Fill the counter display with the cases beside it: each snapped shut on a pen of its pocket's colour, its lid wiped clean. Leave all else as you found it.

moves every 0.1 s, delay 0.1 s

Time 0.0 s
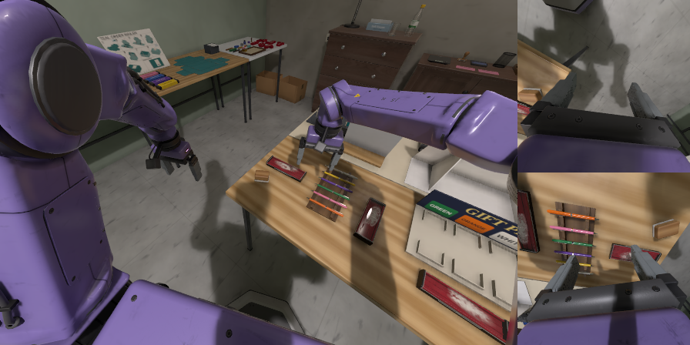C548 R544606353500600500403500525094e577533278 L435611345500600500403500525094e456510279 E515549

hold
E491500
E468502
E434504
E399506
E371507
E357507
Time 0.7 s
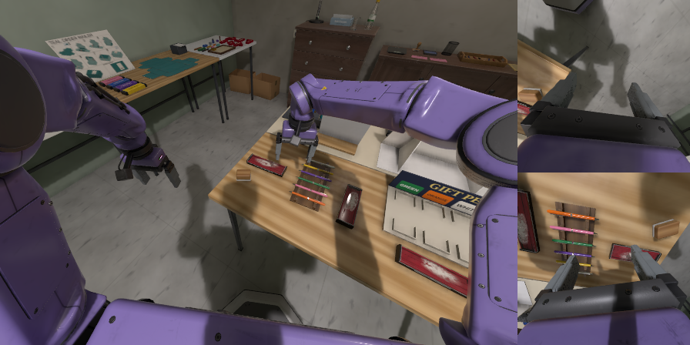C549 R519605360500600500400500506094e566533293 L414611331500600500400500505094e448510270 E503549

E359507
E376506
E407505
hold
hold
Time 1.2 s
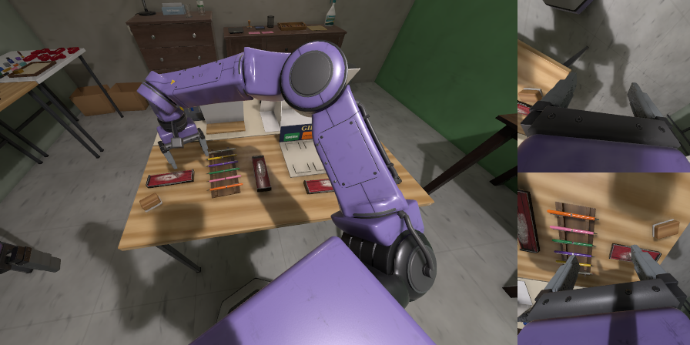C551 R436605346500600500418500443094e514532323 L371611258500600500418500442094e435509232 E465551

hold
hold
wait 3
R500499500 L500499500
R500493500e500493500 L500493500e500493500
R500484500e500485500 L500484500e500485500
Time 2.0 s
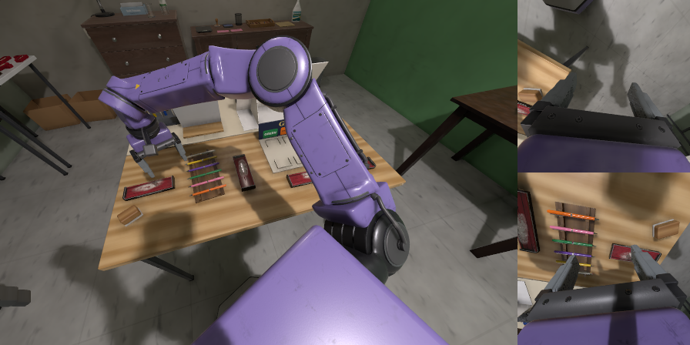C551 R426605340500600500424500435094e506532324 L369610247500600500424500435094e436509226 E460552

R500475500e500476500 L500475500e501477500
R501472500e500473500 L500472500e501473500
R500474500e500473500 L500474500e499473500
R500481500e500479501 L500481500e499479500
hold
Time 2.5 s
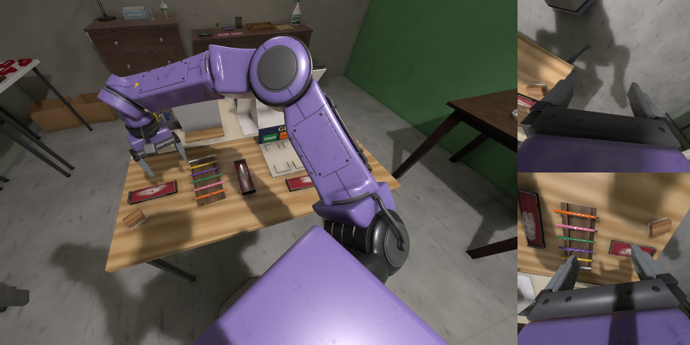C551 R426604340500600500424500435094e506531324 L369610247500600500424500435094e436508226 E460552

hold
hold
hold
hold
L505503497500512500500
L510508494500524500500
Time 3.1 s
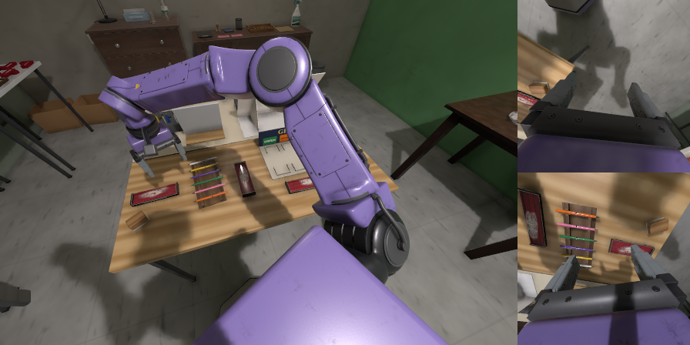C551 R426605340500600500424500435094e506532324 L369610247500600500424500435094e436509226 E460552

L515512491500536500500
L517514489500541500500
L518514489500543500500
L518514489500543500500
L516513491500539500500e494495482
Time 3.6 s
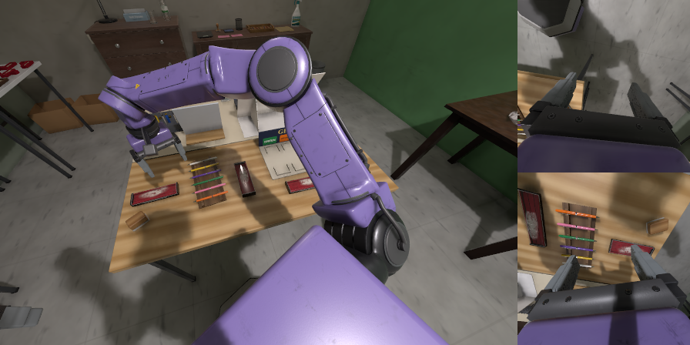C551 R426605340500600500424500435094e506532324 L374615243500600500403500477094e434506219 E460552

L513511492500532500500
L508506495500521500500
L504503498
hold
hold
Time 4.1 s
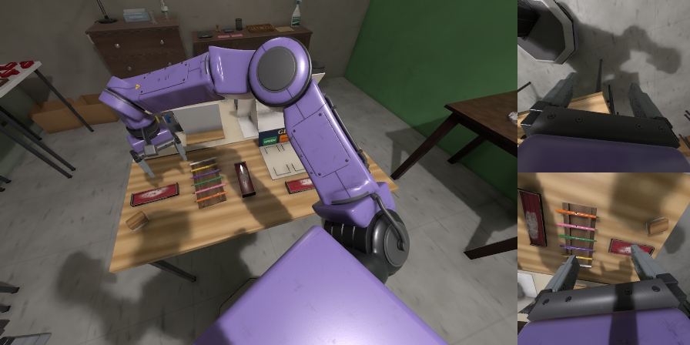C551 R426605340500600500424500435094e506532324 L379619241500600500402500520094e432505213 E460552

hold
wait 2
R500501501500502501500
R500503502500504502500
R501505504500507504500
R501506506500510506500
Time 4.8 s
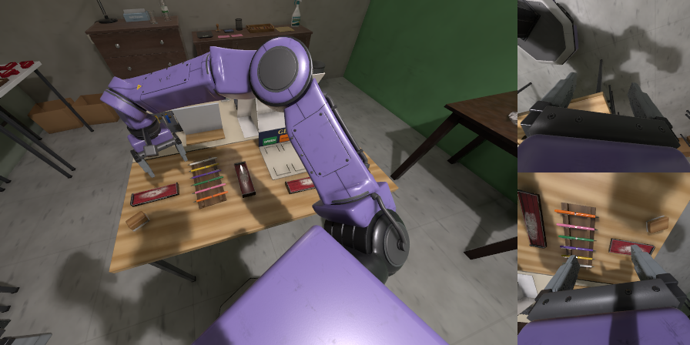C551 R425605340499600500422499438094e506532324 L379619241500600500402500519094e432505213 E460552

R501507507500512508500
R501508507500515509500
R500510508499517511500
R500511508499520513500e520498509
R500511509498521515500
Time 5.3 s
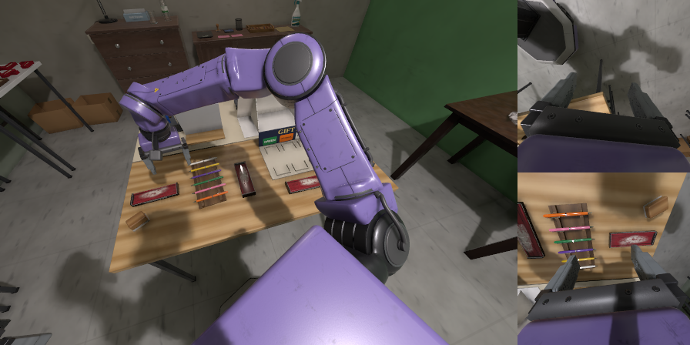C551 R426610344484599501411487457094e514532329 L379619241500600500402500519094e432505213 E460552

R500510511497523518500
R500509513497523521500
R499508517498522524500e536507516
R499505522500517527500e539511518
R498500527505510531500e543516519
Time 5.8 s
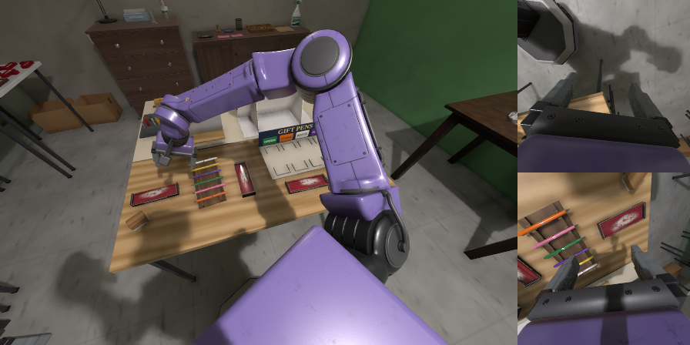C551 R425613349460591507409461485094e523532333 L379619241500600500402500519094e432505213 E460552

R497493526509501532500e543518518
R496485519513493532500e542519515
R495476509515486531500e539519512
R495467495515480532500e538518509
R497458479514474532500e538518506
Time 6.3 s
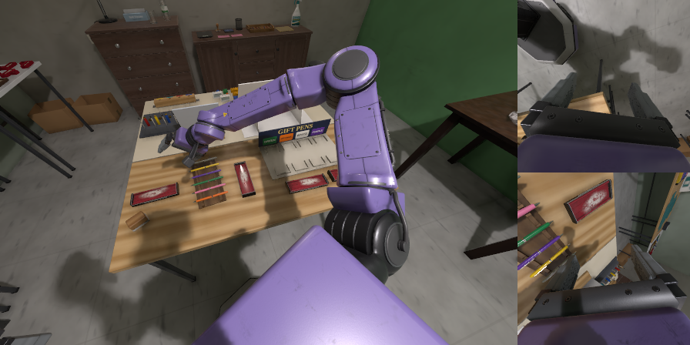C551 R424608357423562515436428474094e541540340 L379619241500600500402500519094e432505213 E460552

R503451462512468532500e539519504
R514448446510462529500e540520502
R527452435508458525500e540519499
R541464429508455517500e538519497
R554481430510454509500e536518495
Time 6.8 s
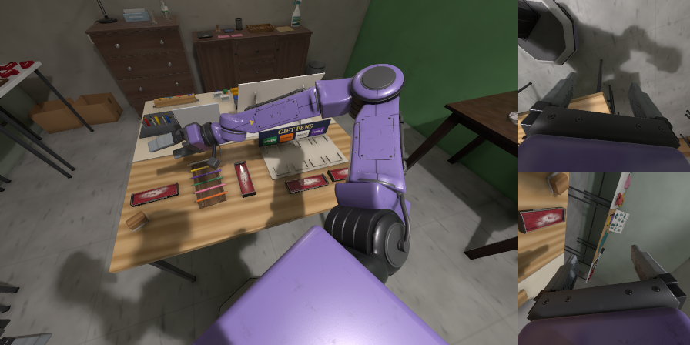C551 R429589338406524477493418444094e558547342 L379619241500600500402500519094e432505213 E460552

R564499437514456500500e534518494
R572517449517459492500e532519493
R576532465521463485500e530518492
R577544482524469480500e525520492
R575550500528475477500e524518491
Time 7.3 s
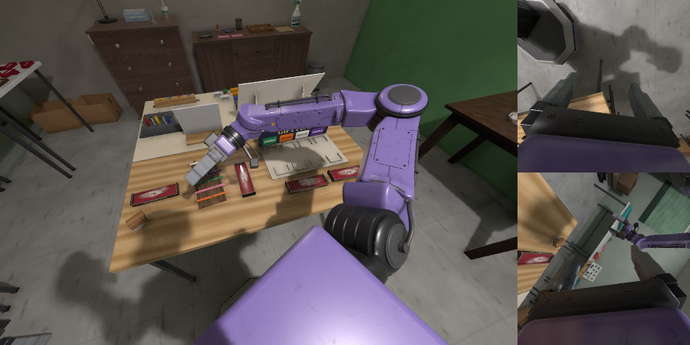C551 R460594315440543433527432432094e575557339 L379619241500600500402500519094e432505213 E460552

R571551516530482475500e521518491
R567548530531488474500e518517491
R561542540532493474500e518515491
R556535546532498475500e516513491
R550527549531501478500e513513492
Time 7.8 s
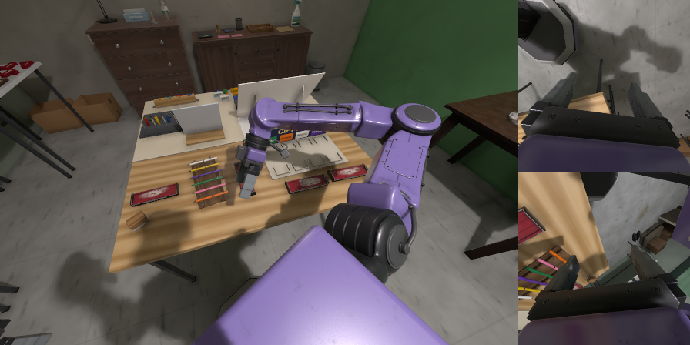C551 R488614327474585454520458411094e584565334 L379619241500600500402500519094e432505213 E460552

R545520549529503480500
R539513546526505483500
R533507541523506486500
R527503535519506489500
R521500528515505491500
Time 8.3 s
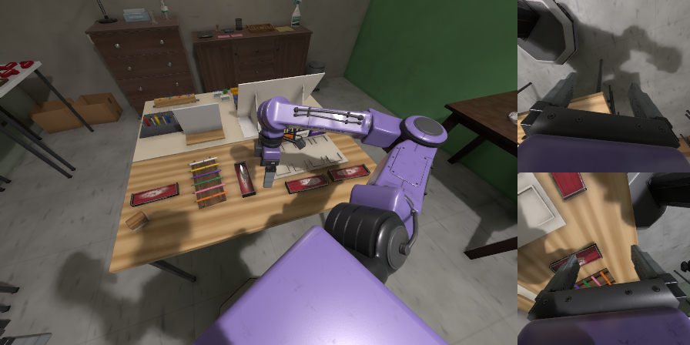C551 R505620345494599490507490401094e589570331 L379619241500600500402500519094e432505213 E460552

R515499520511503494500
R508499512507502496500
hold
hold
hold
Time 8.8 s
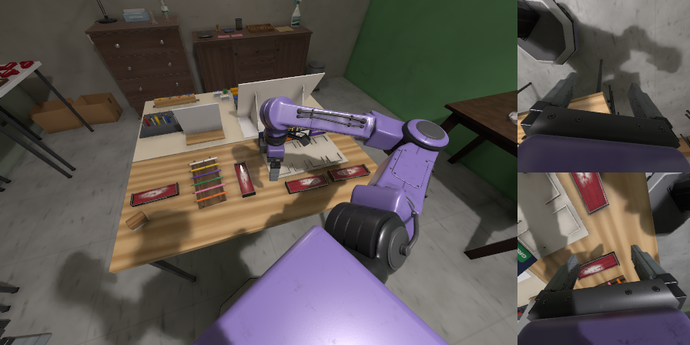C551 R509620351500600500503500400094e590571330 L379619241500600500402500519094e432505213 E460552

hold
Le506501508
Le513503520
Le519506530
Le522508535
Le522511536
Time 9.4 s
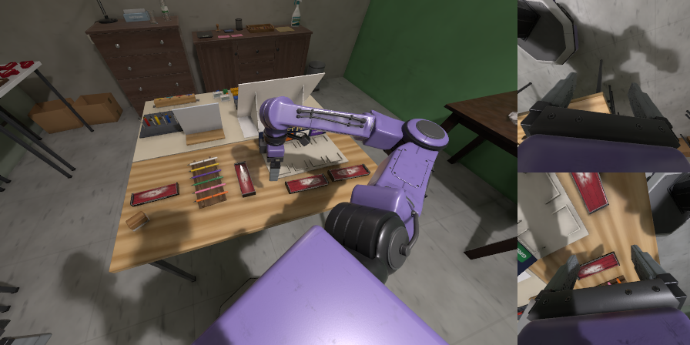C551 R509619351500600500503500400094e590571331 L379619241500600500402500519094e435506218 E460552

Le522513536
Le517512529
hold
hold
hold
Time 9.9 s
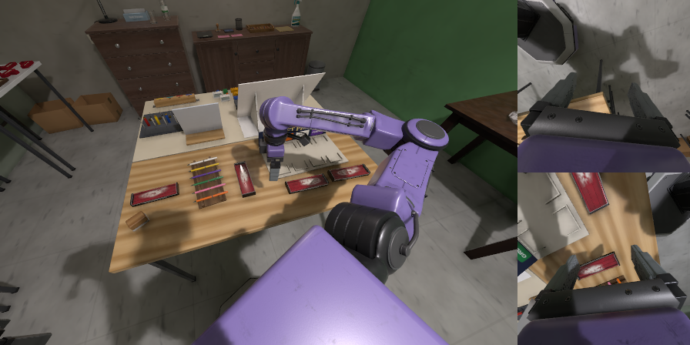C551 R509619351500600500503500400094e590571330 L379619241500600500402500519094e443510231 E460552

hold
hold
Le495495490
Le491493484
hold
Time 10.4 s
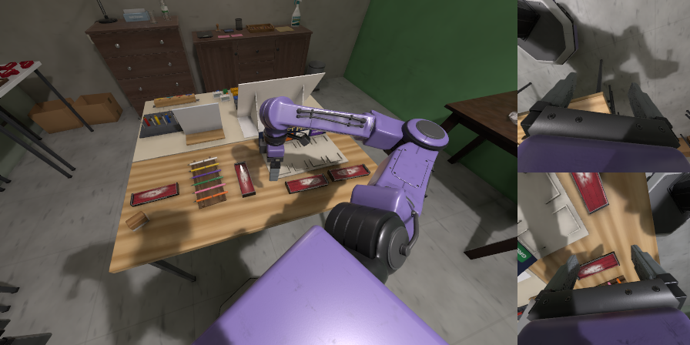C551 R509620351500600500503500400094e590571330 L379619241500600500402500519094e443510231 E460552

hold
hold
hold
B500500499
B502500491
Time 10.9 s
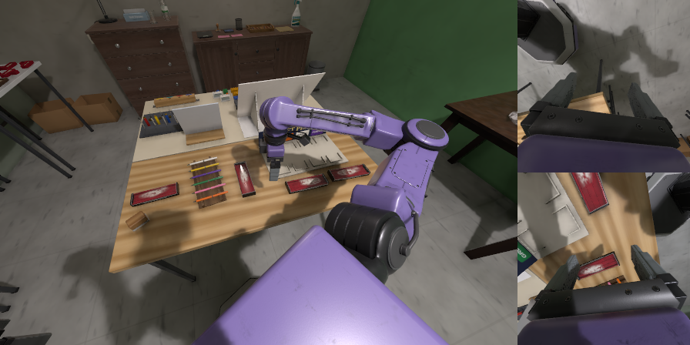C551 R509619351500600500503500400094e590571330 L379619241500600500402500519094e441509227 E460552

B505500477
R501500500 B509500459
L501500502 B512499444
R502501501 B514499432
L501499502 B515499426
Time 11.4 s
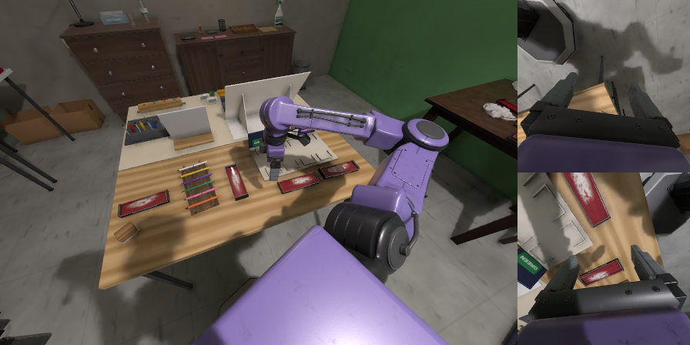C551 R509619351500600500503500400094e590571331 L379619241500600500402500519094e441509227 E460552

B516499425
B515499428
B514499435
B511499447
L500500499 B508500462
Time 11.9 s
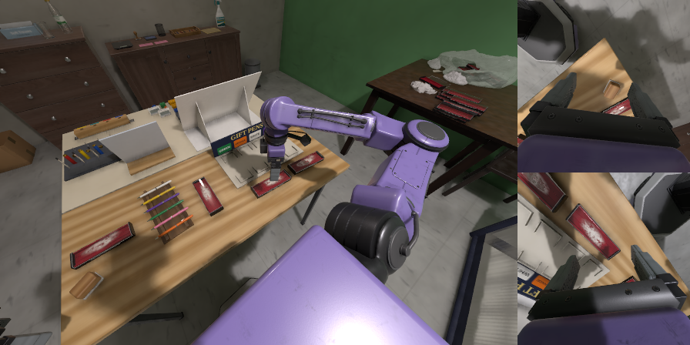C551 R509620351500600500503500400094e592572329 L379619241500600500402500519094e441509229 E460552

L500500498 B504500480
R499499499
L500500497
hold
hold
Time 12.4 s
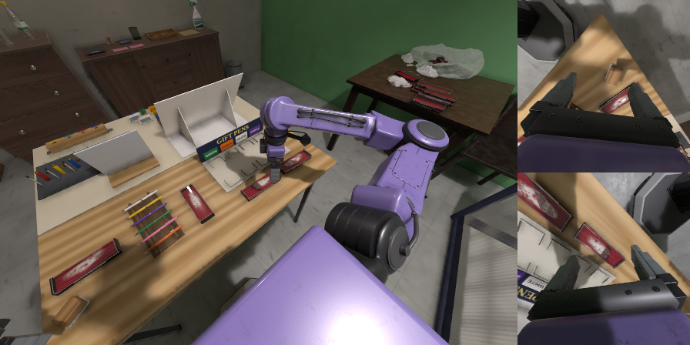C551 R509619351500600500503500400094e590571331 L379619241500600500402500519094e441509227 E460552

R500500500
hold
hold
E502500
R500500500 E520500
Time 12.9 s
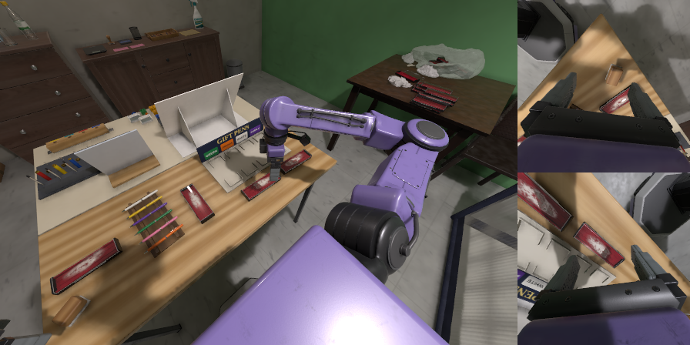C551 R509619351500600500503500400094e590571330 L379619240500600500402500519094e441509227 E460552

E550500
E586500
E613500
E623500
E614500
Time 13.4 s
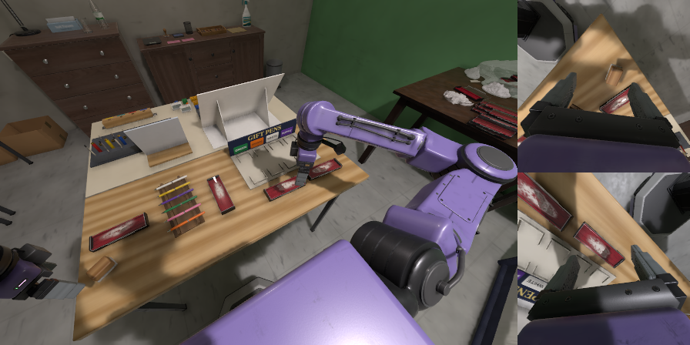C551 R539619344500600500477500403094e612571303 L386619271500600500410500544094e442509242 E475552

E586500
hold
hold
hold
hold
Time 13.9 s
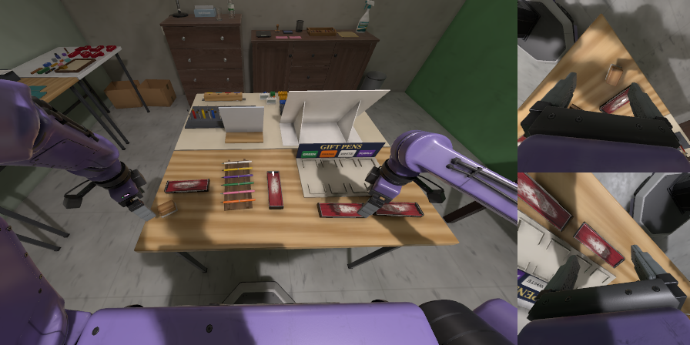C551 R581619317500600500439500421094e631571249 L411619314500600500437500577094e450509264 E499552

hold
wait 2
R480507504500508500481
R458514509500516500500
R437521513500524500500
R428524516500528500500
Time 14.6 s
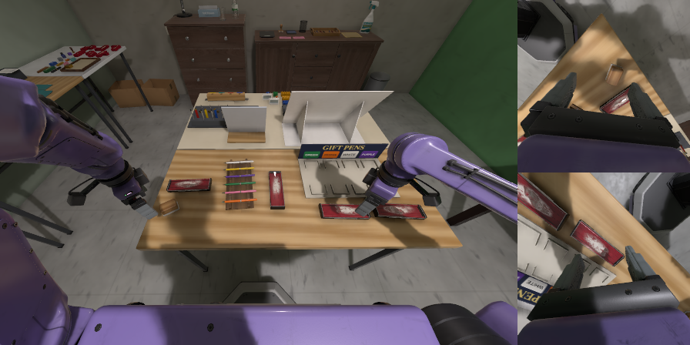C551 R576621317500600500433500426075e630567253 L412619315500600500437500578094e450509265 E500552

R424526516500529500500e459458570
R423527516501530501500e449467571
R422526515501530501500e443477568
R422526515501530502500e437483562
R424525515501529502500e434490555
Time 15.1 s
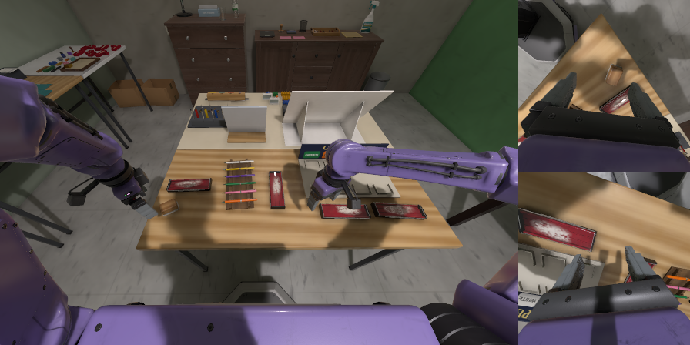C551 R546632324502600500409501460075e612549281 L412619315500600500437500578094e451509265 E500552

R429524514501527501500e435496546
R441519512501522501500
R455515508501517501500
R473508505
R487503502501505501500
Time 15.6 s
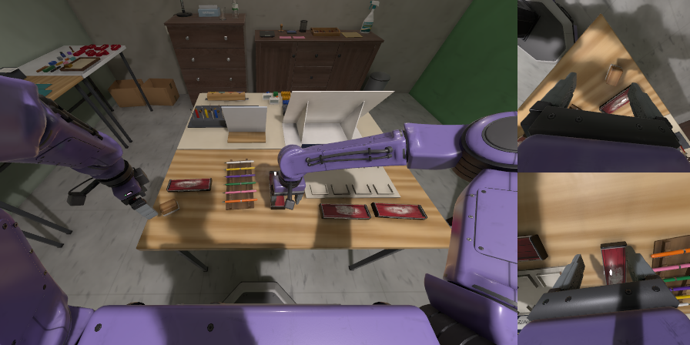C551 R519641329501600500400501495075e587547300 L412619314500600500437500578094e451509264 E500552

hold
R499500500500501501500
hold
R500502500
R500511500500499502500
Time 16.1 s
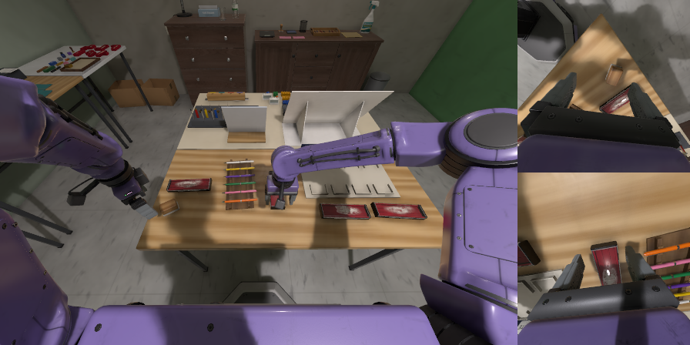C551 R515642330500600500400500500075e583547301 L412619315500600500437500578094e451509265 E500552

R501521500500499504500
R501528500500499506500e508522505
R501528500500500506500e509522504
R500520499
R500510499500500502500
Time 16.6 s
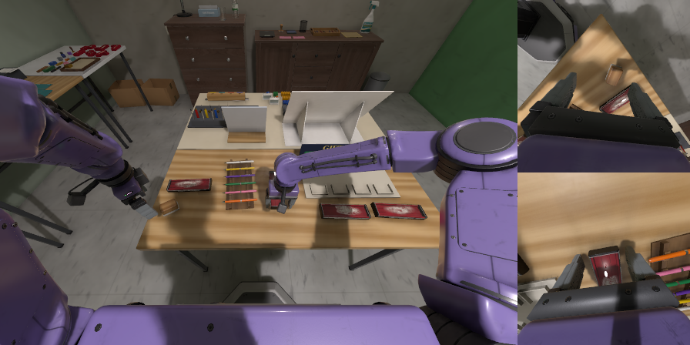C551 R515650330495600500400495499075e585553302 L412619315500600500437500578094e451509265 E500552

hold
hold
R500500500
hold
L503503497498501499500
L510509490494502497500e493499504
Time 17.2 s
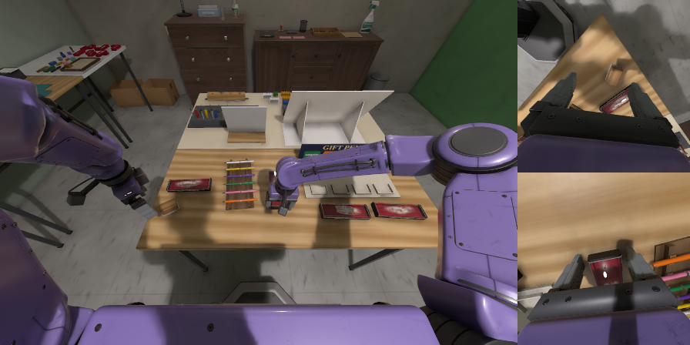C551 R515653329493600500400493499075e586554303 L412619314500600500437500578094e451509265 E500552

L522517479488505493500e486499507
L534524466482508490500e477500511
L545527452475512487500e470502514
L552525440469516485500e461505517
L554518430465520485500e453508520
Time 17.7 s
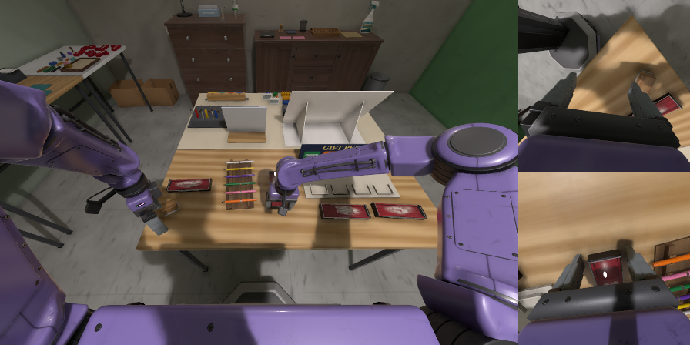C551 R515653329493600500400493499075e586554303 L426629300512595472450530581094e441509269 E500552

L552509426464525485500e446513522
L545500429467530487500e441519524
L536495440473534489500e437527525
L528493457482535491500e435535525
L523495477492534492500e434543523
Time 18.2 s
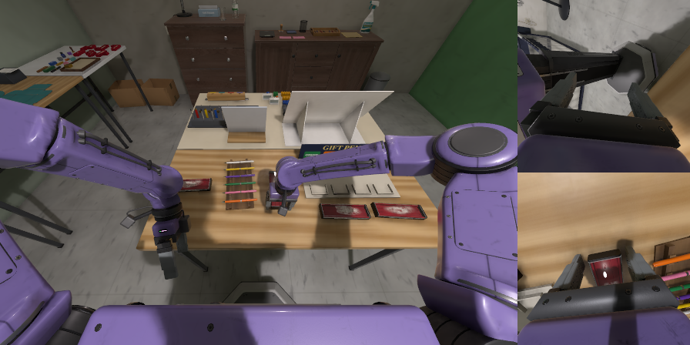C551 R515653329493600500400493499075e586554303 L444630274507572431488569571094e423515277 E500552

L520498496503530492500e435549518
L518499515514524492500e438553510
L516499531522515493500e441553502
L513497544528507494500e446552495
L508494554532499495500e451550488
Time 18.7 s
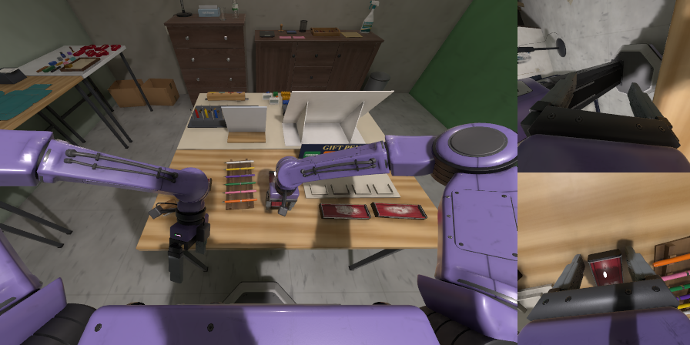C551 R515653329493600500400493499075e586554303 L452629276489580441523559577094e396534283 E500552

L502490559533492495500e457546482
L496486560533487496500e463540478
L490484556530484497500e469535477
L486484549526484499500e476528479
L485485539520485500500e483520483
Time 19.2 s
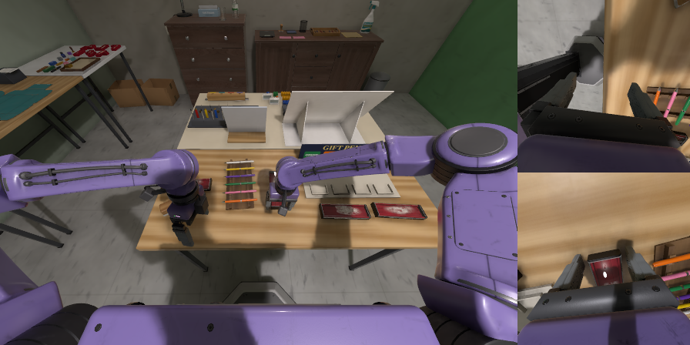C551 R515653329493600500400493499075e586554303 L451624300499599483512517598094e378553276 E500552

L487489528515489500500e489514487
L492493517509493500500e493508492
hold
hold
hold
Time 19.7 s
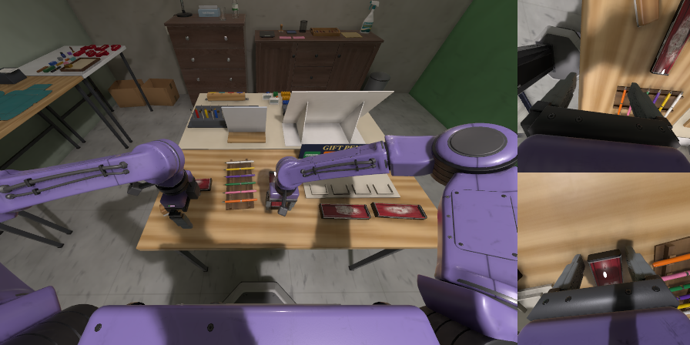C551 R515653329493600500400493499075e586554303 L447620310500600500499500600094e373559271 E500552

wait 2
R500500500500500500460 L500499499500500500481
R500500500500500500460
R500500500500500500460
R500500500500500500490 L500500500
R500495500500500500490 L501501500
R500479499500500500490 L503504500
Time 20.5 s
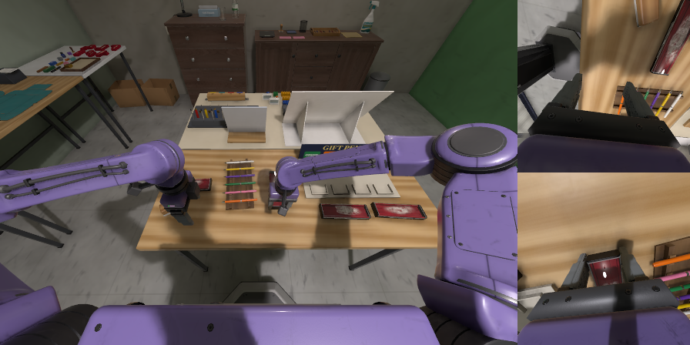C551 R515653330493600500400493499056e586554303 L447620310500600500499500600075e373559271 E500552

R501466497500497500500e509484490 L507507500
R502464491500488500500e513486489 L510511500
R503473487500477500500e514495491 L513514500
R503485485500467500500e512502495 L516516500
R502493486500462500500e510507497 L518518500
